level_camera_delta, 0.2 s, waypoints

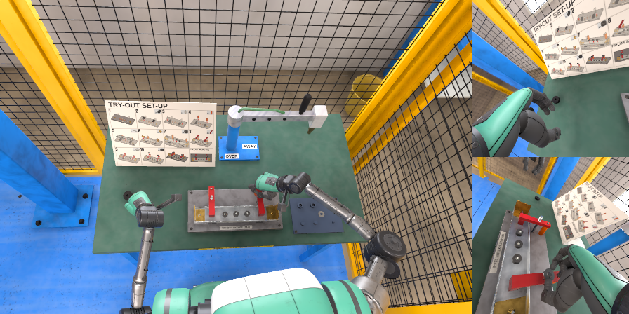R 196 1236 449, -4 100 -6, -89 -1 45, 10, tips 17 29 107, 18 64 108, 7 44 65, -10 42 58, -22 41 53. L -223 1167 362, 0 100 0, 62 1 -79, 33, tips 15 -23 125, 23 -71 125, 6 -71 126, -10 -40 66, -21 -39 59. Base. Camera 1336, 7 89 44, 100 -8 0

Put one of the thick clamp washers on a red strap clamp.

R499515500500500500490t501504498i500497499m500499501r500500500l501500501 L500500500t500500500r500500499l500500500 B500500499
